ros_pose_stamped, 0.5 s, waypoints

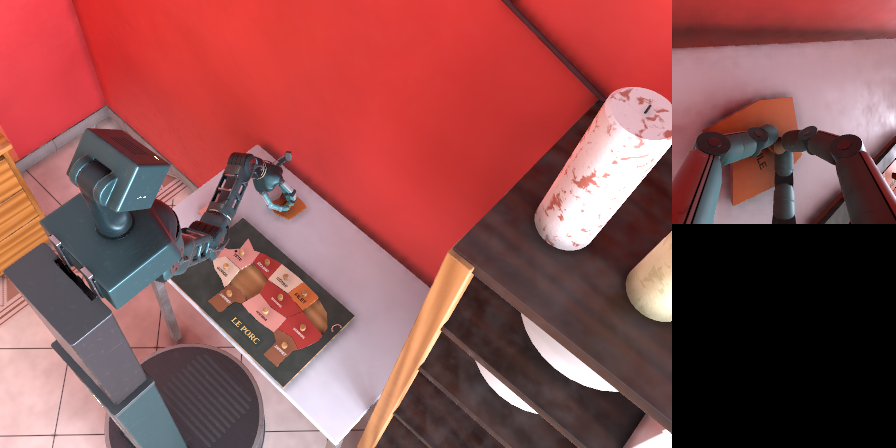R 594 104 30, 22 -60 -77, -68 -65 32, 8, tips 0 -15 152, 6 3 147, -14 8 152. Base. Camera -202 -645 1736, 42 30 -86, 68 -73 8
pose: {position: {x: 0.5938, y: 0.1041, z: 0.0300}, orientation: {x: 0.883, y: -0.322, z: 0.218, w: 0.263}}
gripper: {position: 0.0084}
thumb: {thumb_x: 0.0000, thumb_y: -0.0153, thumb_z: 0.1517}
index: {index_x: 0.0056, index_y: 0.0032, index_z: 0.1471}
middle: {middle_x: -0.0136, middle_y: 0.0079, middle_z: 0.1515}
base: {forward: 0.0000, left: 0.0000, turn_left: 0.000}

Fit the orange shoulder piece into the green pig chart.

pose: {position: {x: 0.5941, y: 0.1042, z: 0.0666}, orientation: {x: 0.884, y: -0.320, z: 0.220, w: 0.262}}
gripper: {position: 0.0000}
thumb: {thumb_x: 0.0000, thumb_y: -0.0060, thumb_z: 0.1468}
index: {index_x: 0.0036, index_y: 0.0022, index_z: 0.1461}
middle: {middle_x: -0.0007, middle_y: 0.0009, middle_z: 0.1446}
base: {forward: -0.0002, left: 0.0000, turn_left: 0.000}
